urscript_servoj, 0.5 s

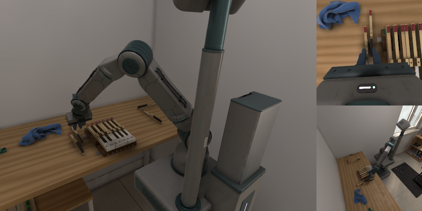R joints -66 34 -33 107 -8 19 48, 549 318 112, 53 0 -85, 0 -100 0, 18. Torso joints 449. Base. Camera -376 561 649, 70 -58 -41, -62 -78 5
servoj([-1.1550, 0.5893, -0.5835, 1.8681, -0.1366, 0.3362, 0.8389])
rq_move(213)
set_torso([0.449])
set_base([0.000, 0.000, 0.0000])

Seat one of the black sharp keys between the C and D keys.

servoj([-1.1523, 0.6719, -0.5648, 1.8380, -0.1156, 0.2931, 0.8654])
set_base([0.000, 0.000, 0.0003])
